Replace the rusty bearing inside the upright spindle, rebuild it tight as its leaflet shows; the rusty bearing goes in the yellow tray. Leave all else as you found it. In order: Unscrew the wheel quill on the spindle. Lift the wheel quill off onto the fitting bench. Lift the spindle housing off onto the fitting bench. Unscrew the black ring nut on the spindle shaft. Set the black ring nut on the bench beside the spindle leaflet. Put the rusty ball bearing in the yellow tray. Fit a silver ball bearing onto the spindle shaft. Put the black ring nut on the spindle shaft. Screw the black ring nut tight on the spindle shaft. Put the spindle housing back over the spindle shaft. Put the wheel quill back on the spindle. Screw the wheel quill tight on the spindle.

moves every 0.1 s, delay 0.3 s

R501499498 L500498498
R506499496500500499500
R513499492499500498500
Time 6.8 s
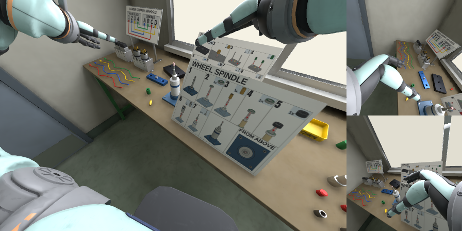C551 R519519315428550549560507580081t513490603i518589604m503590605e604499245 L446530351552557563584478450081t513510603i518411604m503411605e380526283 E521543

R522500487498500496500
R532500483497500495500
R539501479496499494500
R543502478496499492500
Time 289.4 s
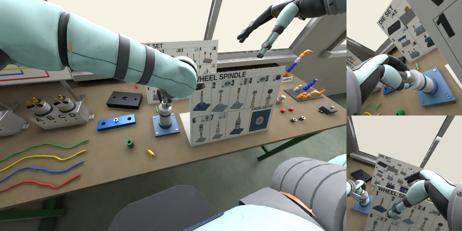C552 R549526327453588497495500600081t513490603i518589604m503590605e624523266 L497582330500600500547500412021t513478604i521445605m505444605e444509280 E481544

L499498499500553499500t501486496m500505498
L499498499500555499500t501485495i498508497
L499498499500555500500t501483495i499509497m500506498
L499498499500555499500
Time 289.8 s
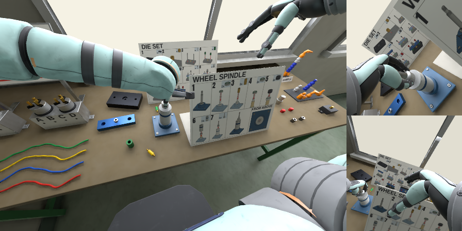C552 R550526327453588497495500600081t513490603i518589604m503590605e624523266 L497582330500600500485500401021t513478604i520445606m505444605e425519282 E481544

L499498499500555499500t500484495i499510497
L499498499500555499500
L500498499499555499500
L500498499499555499500
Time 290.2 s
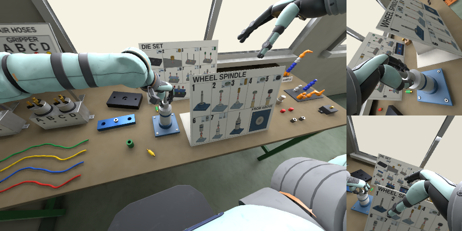C552 R550526327453588497495500600081t513490603i518589604m503590605e624523266 L497582330499600500417499445021t514478604i521445605m505445605e413535282 E481544

L500498499499550499500t499492498i499505499m500503499
L500498499500541499500t500501500i500501500m500501500
Li500499500m500499500e524506505
L500498498500492501500t500502500i500499500m500498500
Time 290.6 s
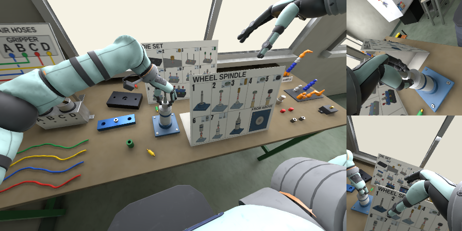C552 R550526327453588497495500600081t513490603i518589604m503590605e624523266 L497582330500600500402500521021t514477604i521444606m505444605e424546286 E481544

L499498498499469501500t499502500i500498500m500497500
L499498498500454500500t500502500i500497500m500497500
L499498498500447500500t500502500
L500498498500446499500e477477491
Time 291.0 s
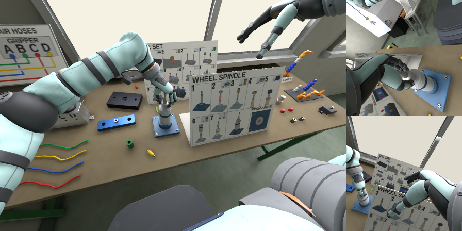C552 R549526327453588497495500600081t513490603i518589604m503590605e624523266 L497582330499600500401499517026t514480604i521442606m505442605e424548286 E481544

L501498498500445499500i499498500
L501498498500445499500t499501500m500499500
L500498498501445500500
L500498498501445500500
